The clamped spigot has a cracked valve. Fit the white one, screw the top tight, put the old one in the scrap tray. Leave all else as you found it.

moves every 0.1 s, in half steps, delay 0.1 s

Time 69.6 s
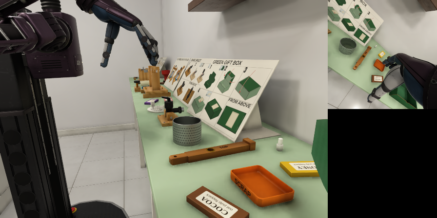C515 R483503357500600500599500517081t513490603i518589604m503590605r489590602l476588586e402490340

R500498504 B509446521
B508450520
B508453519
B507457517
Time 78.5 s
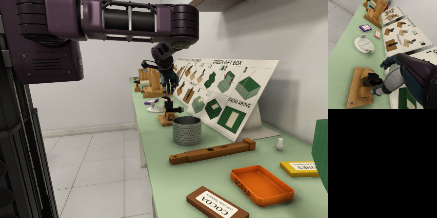C515 R502544474500600500532500595055t513505605i520571606m505573605r492533556l482533550e510484387

R497542501t500501500
R496532500t500510499i500493499m500495499r500500499l501500499
R497516501t500502500i500497500m500498500l501500500
Rt501516498i500493499m500491498l501500499
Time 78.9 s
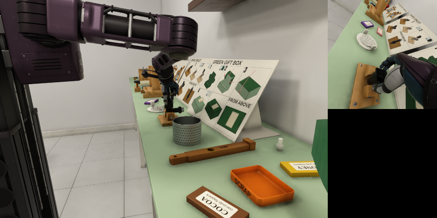C515 R501552474499600500532500595042t513513604i520567605m505568605r492533555l482533550e509491388

Rt500497500i500502500m500501500l500500501
hold
Rt500492500m500504501
Rt500499500i500495500m500496500
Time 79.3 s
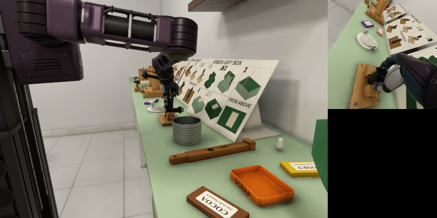C515 R501552474500600500532500595041t513513604i520567605m505567605r492533555l482533550e509492388

Rt500501500i500495500
Rt500501500m500495500
Ri500495500m500496500
Rm500501500
Ri500495500m500501500
Rt501516498i499494499m500493498l500500499
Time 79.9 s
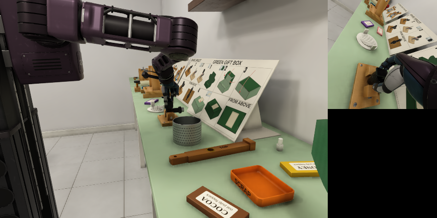C515 R502552474500600500532500595037t513512604i520561605m505564605r492533555l482533550e509491388

Rt503533491i498485496m499484495r500500498l500500498
Rt505544480i498478492m499477491l501500498
Rt505540481i498478492r500500497l501500498
Rt505541480i497475491m500476490l501500498
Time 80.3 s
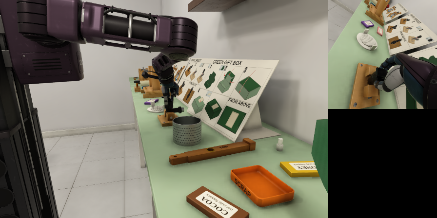C515 R501552474500600500532500595029t513519604i520560605m505562605r492533553l482533549e509491388

Rr500500498
Rt506540479i497476491r500500498l500500498
Rt506541479r500500498l500500498
hold
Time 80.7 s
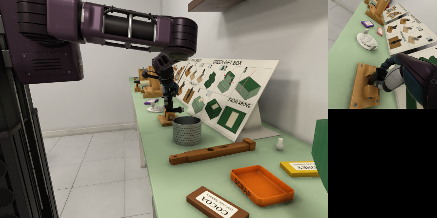C515 R502552474500600500532500595028t513519604i520559605m508561605r492533551l482533546e509491388

Rr500500498l500500498
R498500499500490500500t505538482i495480493m496478491e502486501
R498498499500476500500t506541479i494478492m495476490r500501498l500501498e503482497
R498500499498466499500
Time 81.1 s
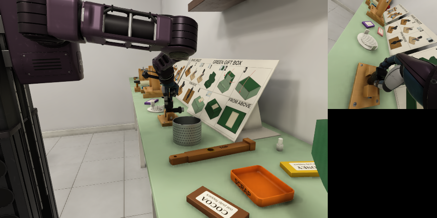C515 R502552474500600500529500596027t514519604i522558605m508561605r492533549l482533544e509491388

R498500499498460499500
R503500499500460500500r500501499l500501499
R503500497500460500500
R503498497500460500500
